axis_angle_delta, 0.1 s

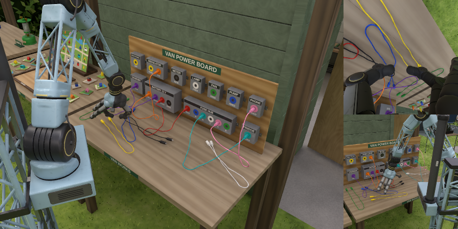R 349 467 102, -2 22 -98, -92 38 10, 27, tips 0 -26 158, 30 124 157, 0 24 160, -30 124 157. Base. Camera 178 -888 985, 29 79 -54, 94 -34 1

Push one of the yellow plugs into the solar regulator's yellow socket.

position: -0.7 4.8 0.6; rotation: 0.09 -0.05 0.99 17.6; gripper: 2.7; thumb: 0.0 -0.1 0.1; index: 0.0 0.1 0.0; middle: 0.0 0.0 0.0; ring: 0.0 0.0 0.1
base: 0.0 0.0 0.0
